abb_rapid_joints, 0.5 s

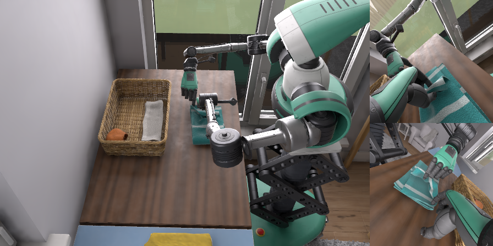R joints 26 56 -22 96 101 -81 -75, 435 -252 28, -1 13 -99, 0 99 13, 44, tips 15 6 125, 15 87 125, 6 43 75, -10 40 66, -21 39 60. L joints 92 19 -105 104 82 -37 -4, 365 -136 46, 1 -3 -100, -1 100 -3, 0, tips 14 -38 123, 17 -54 124, 6 -45 62, -10 -43 56, -22 -42 51. Torso joints 228. Base. Camera 447 965 1141, 2 -69 -72, -100 -2 0
T_ROB_R: MoveAbsJ [26.4,55.6,-22.3,96.0,100.7,-80.5,-75.2], vmax, fine, tool0;
T_ROB_R: g_MoveTo 44.3;
T_ROB_R: Set_thumb [15.0,5.9,124.6];
T_ROB_R: Set_index [15.3,87.1,125.1];
T_ROB_R: Set_middle [6.0,43.5,74.7];
T_ROB_R: Set_ring [-9.9,39.7,65.9];
T_ROB_R: Set_little [-21.3,38.6,59.9];
T_ROB_L: MoveAbsJ [92.3,18.7,-105.0,104.0,82.1,-36.6,-3.6], vmax, fine, tool0;
T_ROB_L: g_MoveTo 0.0;
T_ROB_L: Set_thumb [14.2,-37.9,122.9];
T_ROB_L: Set_index [16.8,-53.6,124.0];
T_ROB_L: Set_middle [6.5,-45.0,62.4];
T_ROB_L: Set_ring [-9.9,-43.2,56.1];
T_ROB_L: Set_little [-21.7,-42.2,50.5];
Set_torso [228.0];
Set_base [0.0,0.0,0.0];

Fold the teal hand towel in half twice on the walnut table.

T_ROB_R: MoveAbsJ [20.7,59.1,-19.1,100.5,103.1,-78.1,-75.7], vmax, fine, tool0;
T_ROB_R: g_MoveTo 44.2;
T_ROB_R: Set_thumb [15.1,6.7,124.7];
T_ROB_R: Set_index [15.3,87.0,125.1];
T_ROB_R: Set_middle [6.0,43.5,75.1];
T_ROB_R: Set_ring [-10.0,39.5,66.1];
T_ROB_R: Set_little [-21.0,38.7,60.1];
T_ROB_L: MoveAbsJ [92.3,18.7,-105.0,104.1,81.9,-36.5,-3.4], vmax, fine, tool0;
T_ROB_L: Set_thumb [17.2,-53.4,117.0];
T_ROB_L: Set_index [19.5,-38.5,117.5];
T_ROB_L: Set_middle [6.4,-45.0,62.8];
T_ROB_L: Set_ring [-9.9,-43.0,56.3];
T_ROB_L: Set_little [-21.3,-42.2,50.4];
Set_base [0.0,0.2,0.0];
